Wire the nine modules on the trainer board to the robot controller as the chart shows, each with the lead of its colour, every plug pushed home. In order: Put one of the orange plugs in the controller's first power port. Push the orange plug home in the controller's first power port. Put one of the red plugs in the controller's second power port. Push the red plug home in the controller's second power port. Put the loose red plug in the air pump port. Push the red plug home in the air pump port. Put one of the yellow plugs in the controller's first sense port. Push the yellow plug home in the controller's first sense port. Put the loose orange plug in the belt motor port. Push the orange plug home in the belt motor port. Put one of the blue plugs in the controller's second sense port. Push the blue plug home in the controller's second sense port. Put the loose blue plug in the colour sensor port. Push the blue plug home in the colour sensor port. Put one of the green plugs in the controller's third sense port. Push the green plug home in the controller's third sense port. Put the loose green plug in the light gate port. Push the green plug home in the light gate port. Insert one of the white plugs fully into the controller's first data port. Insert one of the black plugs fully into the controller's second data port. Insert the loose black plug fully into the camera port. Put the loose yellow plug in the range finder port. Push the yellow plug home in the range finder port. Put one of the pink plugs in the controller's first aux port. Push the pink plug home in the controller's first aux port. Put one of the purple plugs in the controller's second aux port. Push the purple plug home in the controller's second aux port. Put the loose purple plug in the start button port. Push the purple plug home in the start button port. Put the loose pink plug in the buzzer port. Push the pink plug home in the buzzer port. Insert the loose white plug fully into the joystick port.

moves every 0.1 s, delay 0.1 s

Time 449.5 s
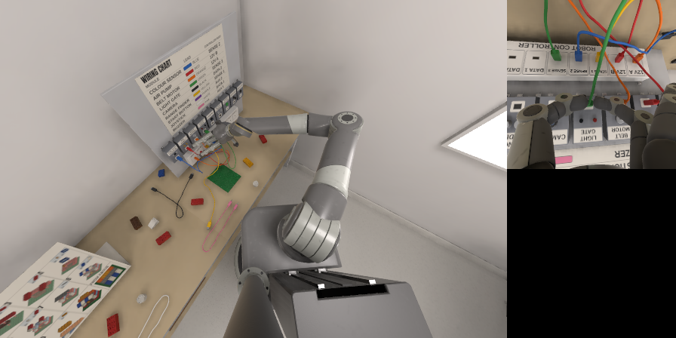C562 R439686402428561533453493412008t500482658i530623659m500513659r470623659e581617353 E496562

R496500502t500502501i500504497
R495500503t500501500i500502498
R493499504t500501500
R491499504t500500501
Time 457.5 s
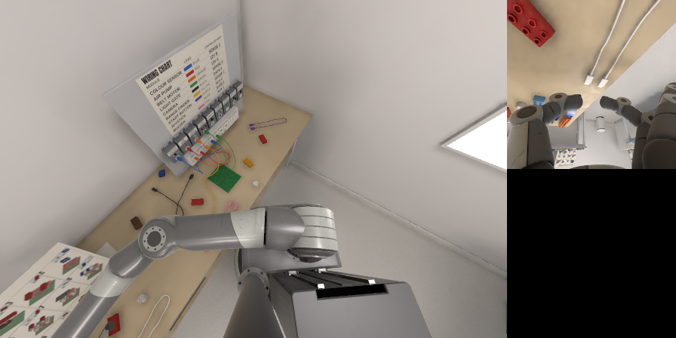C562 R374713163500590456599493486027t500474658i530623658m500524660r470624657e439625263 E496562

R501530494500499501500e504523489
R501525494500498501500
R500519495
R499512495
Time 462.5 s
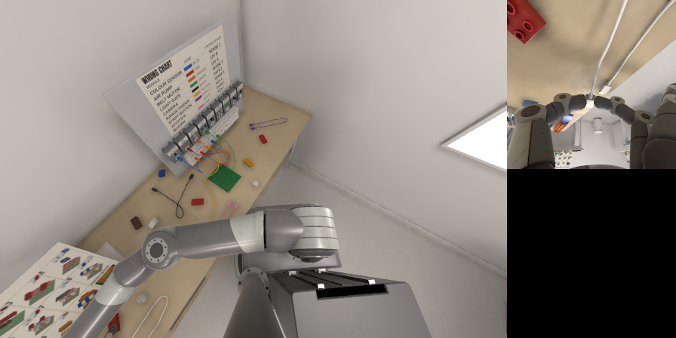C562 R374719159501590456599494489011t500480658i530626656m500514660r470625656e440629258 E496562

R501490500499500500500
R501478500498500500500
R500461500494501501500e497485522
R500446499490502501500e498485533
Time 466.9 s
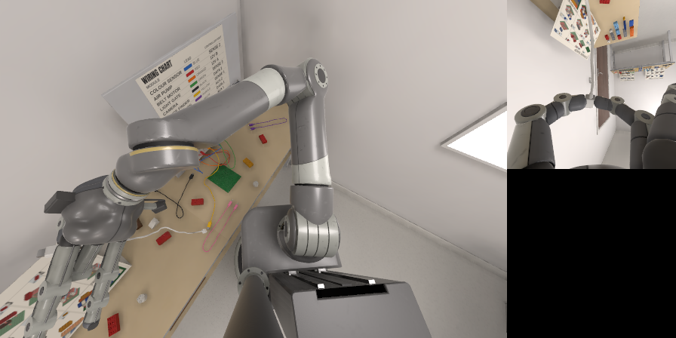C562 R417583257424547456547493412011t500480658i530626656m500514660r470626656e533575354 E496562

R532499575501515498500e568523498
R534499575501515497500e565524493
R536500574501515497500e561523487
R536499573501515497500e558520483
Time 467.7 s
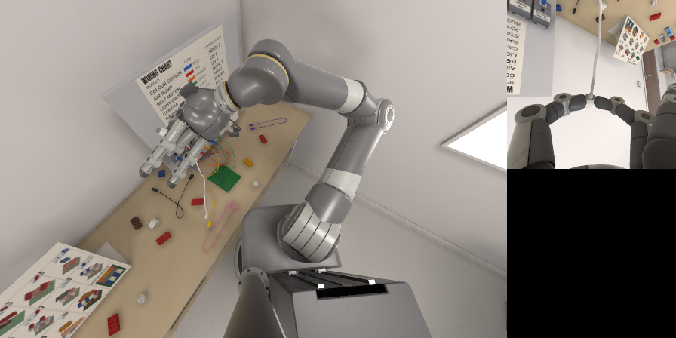C562 R448584322415552494503493400011t500480658i530626656m500514660r470626656e588596346 E496562

R544500569500516498500e536509471
R545500568500516497500e531505472
R547499568500516497500e526501473
R548499567500515497500e522499475
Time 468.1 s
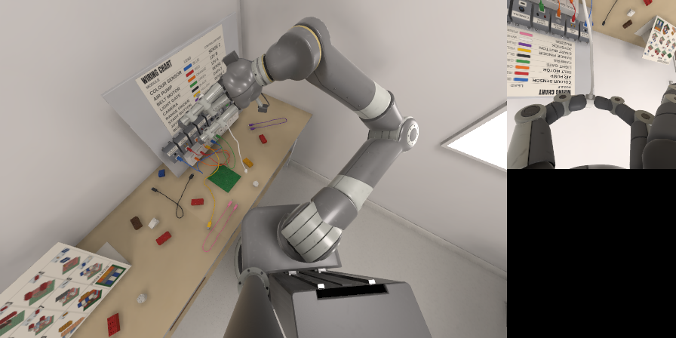C562 R468584353417554514479493402011t500480658i530626656m500514660r470626656e605602334 E496562

R549499567500515498500e517497478
R549499566499516498500e514495481
R549500567499516498500e510491484
R549500567500516498500e507492488
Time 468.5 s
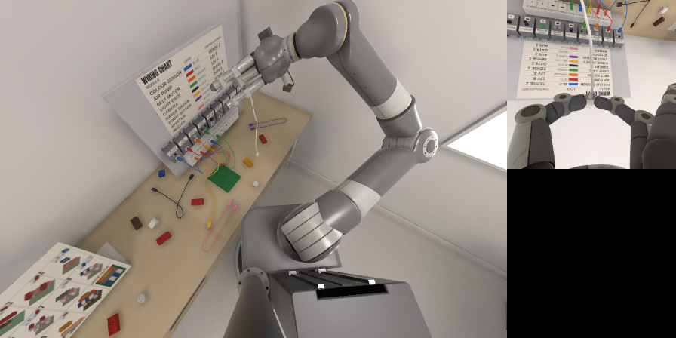C562 R489584382423556531458493409011t500480658i530626656m500514660r470626656e613602324 E496562

R548500565500516498500e503489492
R546500563499515498500e499487497
R543500561499515498500e496488502
R539500557500514498500e494489505
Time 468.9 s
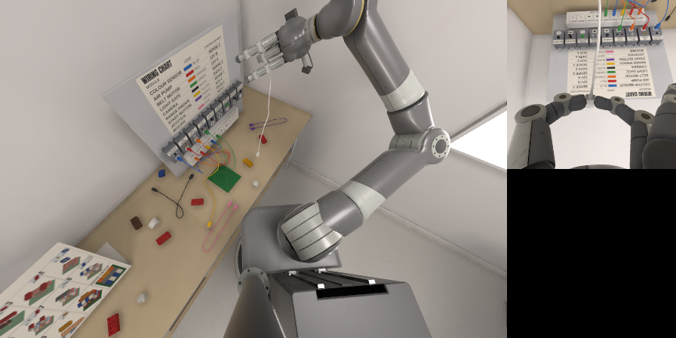C562 R510584410433559546439493421011t500480658i530626656m500514660r470626656e615598320 E496562

R534500553500512498500e492489507
R531500549500511499500e490490510
R527500544500511499500e490491510
R524501540500510499500e490492510
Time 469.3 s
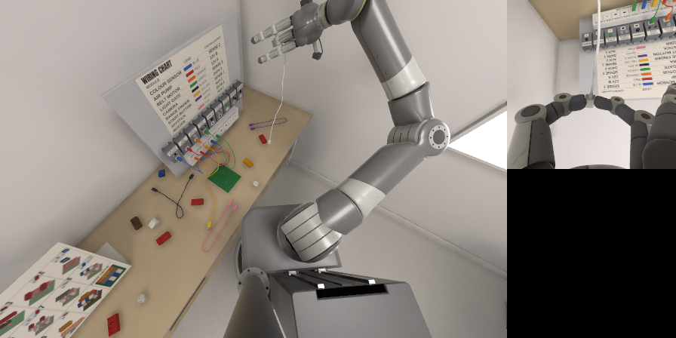C562 R525584433443561556426493433011t500480658i530626656m500514660r470626656e612594323 E496562

R520500534500508499500e490492509
R518500530500507499500e490494510
R514500526500506499500
R511501521500505500500
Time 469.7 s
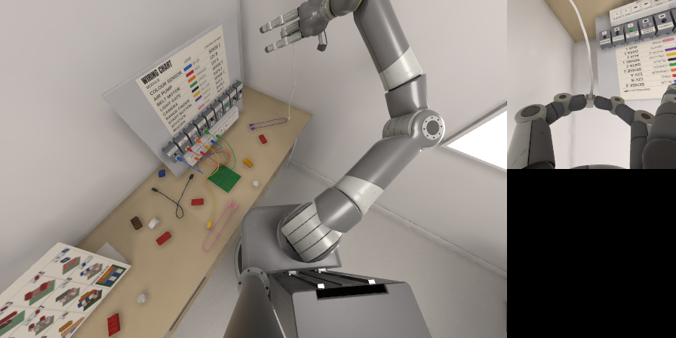C562 R534584447451562561419493442011t500480658i530626656m500514660r470626656e607591327 E496562

R508500516500504500500
R506500511
R503500506
R501500502
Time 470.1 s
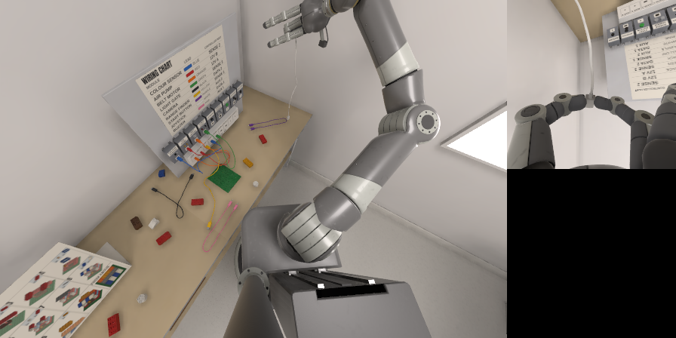C562 R537584453453562563417493445011t500480658i530626656m500514660r470626656e604589330 E496562

R500500500500501500500
R500500500
hold
hold
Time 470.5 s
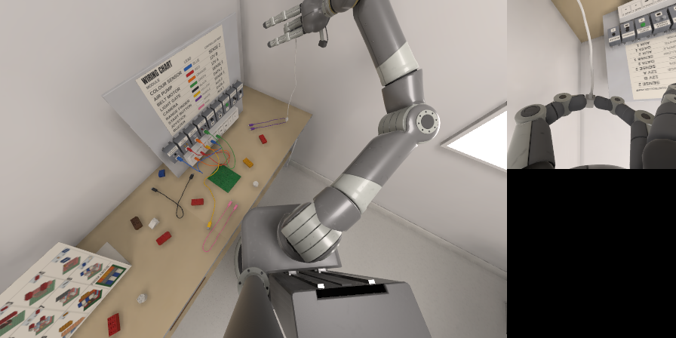C562 R537584454454562564416493446011t500480658i530626656m500514660r470626656e604589330 E496562

hold
hold
hold
R500500499
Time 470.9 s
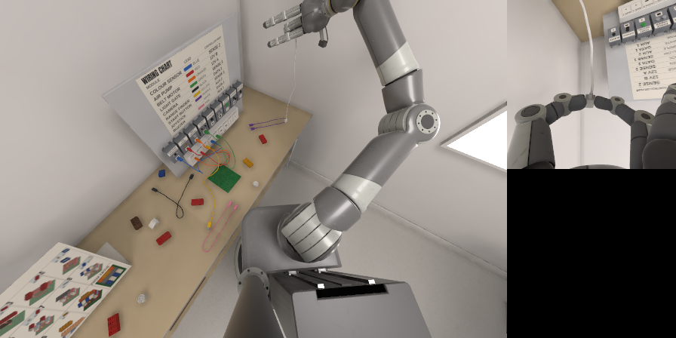C562 R537584454454562564416493446011t500480658i530626656m500514660r470626656e604589330 E496562

hold
hold
hold
hold
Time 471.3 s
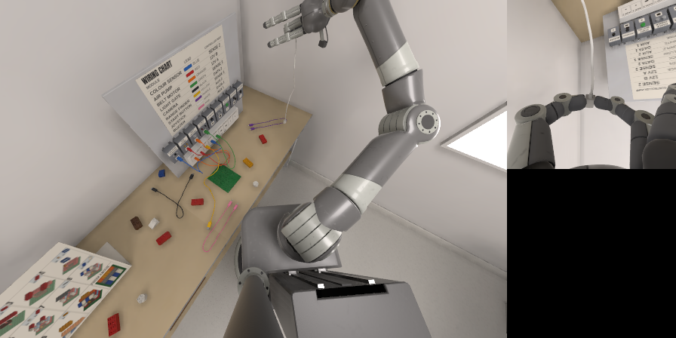C562 R537584454454562564416493446011t500480658i530626656m500514660r470626656e604589330 E496562

hold
hold
hold
hold
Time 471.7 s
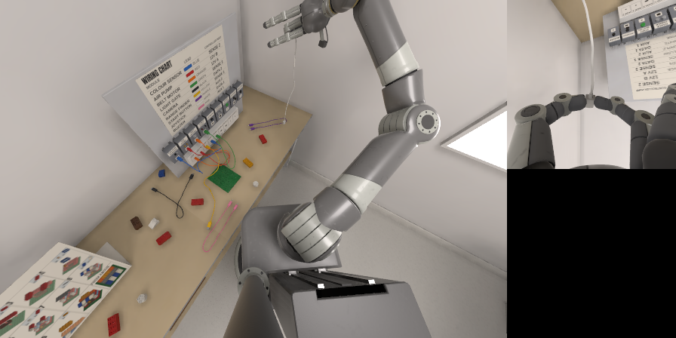C562 R537584454454562564416493446011t500480658i530626656m500514660r470626656e604589330 E496562

hold
hold
hold
hold
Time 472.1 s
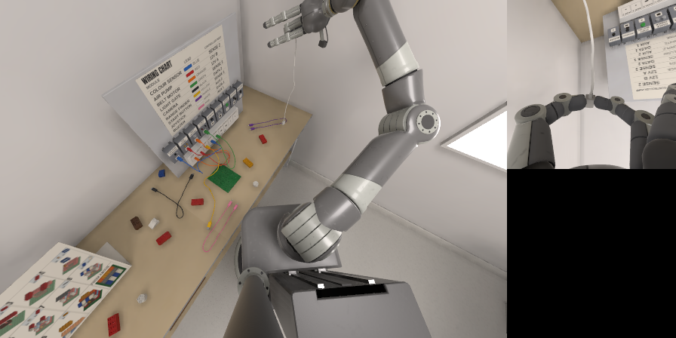C562 R537584454454562564416493446011t500480658i530626656m500514660r470626656e604589330 E496562

hold
hold
hold
hold
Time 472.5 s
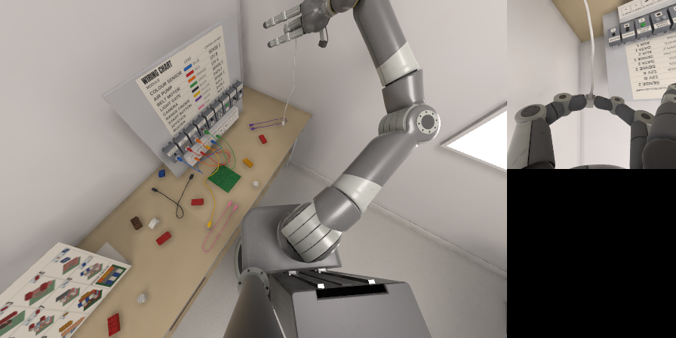C562 R537584454454562564416493446011t500480658i530626656m500514660r470626656e604589330 E496562

hold
hold
hold
hold
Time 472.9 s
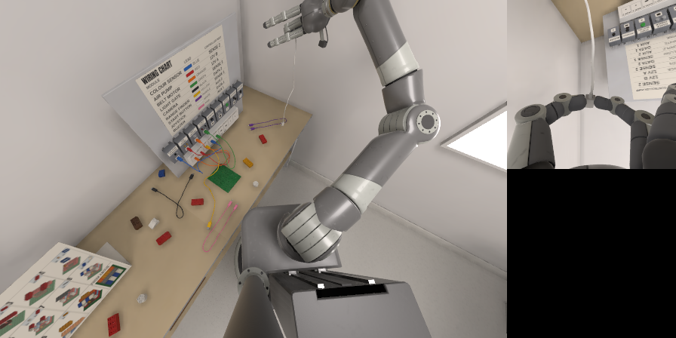C562 R537584454454562564416493446011t500480658i530626656m500514660r470626656e604589330 E496562

hold
hold
hold
hold
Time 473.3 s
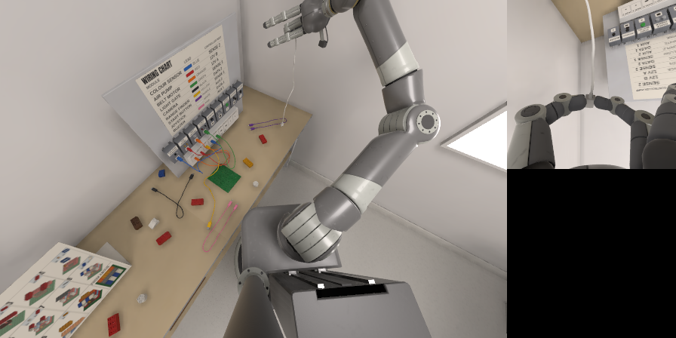C562 R537584454454562564416493446011t500480658i530626656m500514660r470626656e604589330 E496562

hold
hold
hold
hold
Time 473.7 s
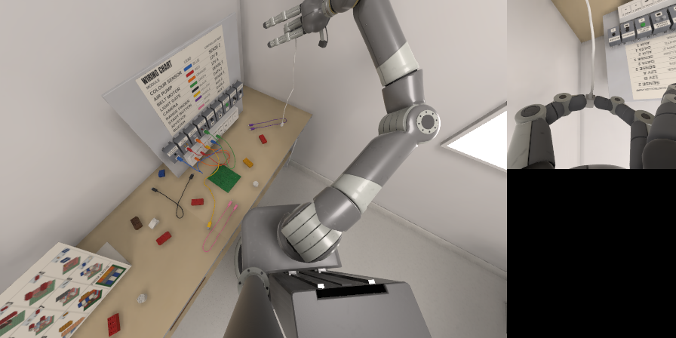C562 R537584454454562564416493446011t500480658i530626656m500514660r470626656e604589330 E496562

hold
hold
hold
hold
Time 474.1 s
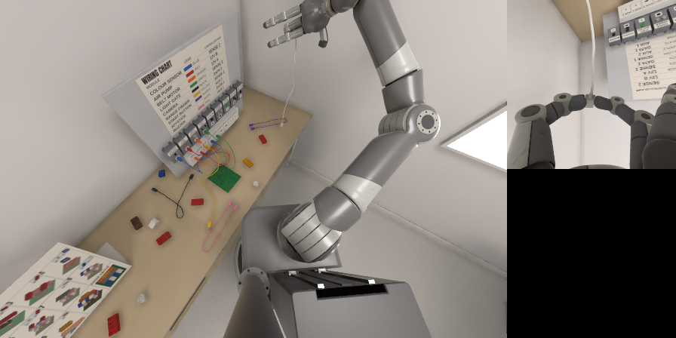C562 R537584454454562564416493446011t500480658i530626656m500514660r470626656e604589330 E496562

hold
hold
hold
hold
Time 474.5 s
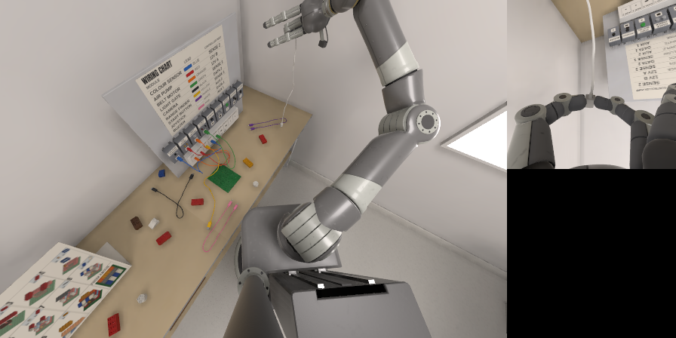C562 R537584454454562564416493446011t500480658i530626656m500514660r470626656e604589330 E496562

hold
hold
hold
R502502497
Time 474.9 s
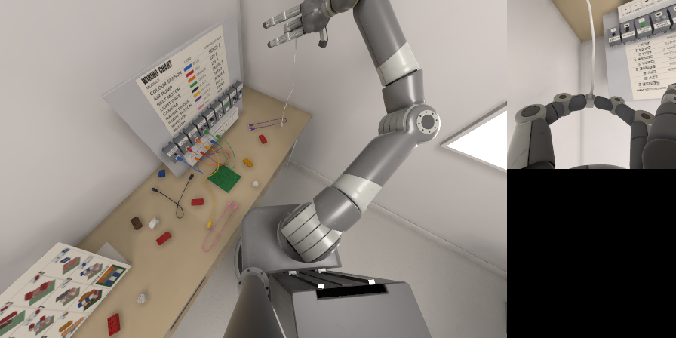C562 R537584454454562564416493446011t500480658i530626656m500514660r470626656e604589330 E496562

R503504493
R503506490
R503508490
R502513491e509513494
